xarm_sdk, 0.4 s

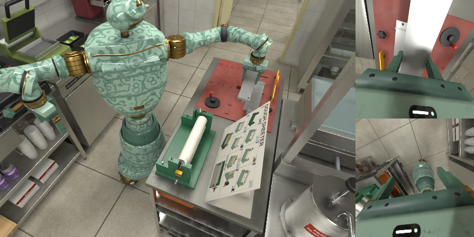R 359 -357 1140, 0 0 -100, -77 -64 0, 110. L 288 582 1068, 0 0 -100, -67 -74 0, 58. Base. Camera 1009 -86 1780, -62 23 -75, 33 94 1
right.set_servo_cartesian([359.0, -357.2, 1140.3, 179.9, -0.2, -50.0])
right.set_gripper_position(850)
left.set_servo_cartesian([287.9, 581.6, 1068.1, 180.0, 0.2, -42.4])
left.set_gripper_position(446)
base.move(0.0, 0.0, 0.0)

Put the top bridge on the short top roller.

right.set_servo_cartesian([359.0, -357.8, 1140.1, 180.0, -0.2, -50.0])
left.set_servo_cartesian([354.5, 504.4, 1093.8, 180.1, -0.2, -42.2])
left.set_gripper_position(366)
